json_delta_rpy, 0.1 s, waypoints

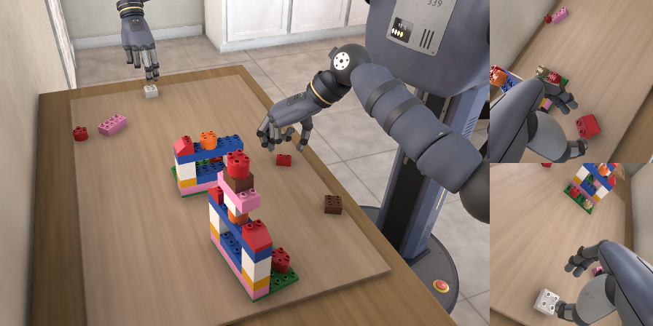R 502 -483 86, 0 1 -100, 26 97 1, 44, tips 15 17 124, 24 76 125, 6 77 125, -10 40 66, -21 39 59. L 400 -57 60, 0 0 -100, -72 69 0, 44, tips 15 -17 124, 23 -76 125, 6 -76 125, -10 -40 66, -21 -39 59. Base. Camera 902 474 576, -47 -63 -62, -81 59 1

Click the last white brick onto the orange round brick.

{"right": {"position": {"x": -3.7, "y": -12.1, "z": -12.9}, "rotation": {"roll": 0.4, "pitch": 0.9, "yaw": -3.0}, "grip": 0.45, "thumb": {"thumb_x": 0.0, "thumb_y": 0.1, "thumb_z": 0.0}, "index": {"index_x": 0.0, "index_y": 0.1, "index_z": 0.0}, "middle": {"middle_x": 0.0, "middle_y": 0.1, "middle_z": 0.0}, "ring": {"ring_x": 0.0, "ring_y": 0.1, "ring_z": -0.8}, "little": {"little_x": 0.5, "little_y": -0.1, "little_z": -0.9}}, "left": {"position": {"x": 0.7, "y": 0.9, "z": 0.0}, "rotation": {"roll": -0.1, "pitch": 0.0, "yaw": 0.3}, "thumb": {"thumb_x": -0.1, "thumb_y": -0.3, "thumb_z": 0.0}, "index": {"index_x": 0.0, "index_y": -0.8, "index_z": -0.1}, "middle": {"middle_x": -0.1, "middle_y": 0.9, "middle_z": 0.7}, "ring": {"ring_x": -0.1, "ring_y": 0.1, "ring_z": 0.1}, "little": {"little_x": 0.3, "little_y": 0.0, "little_z": 0.0}}}
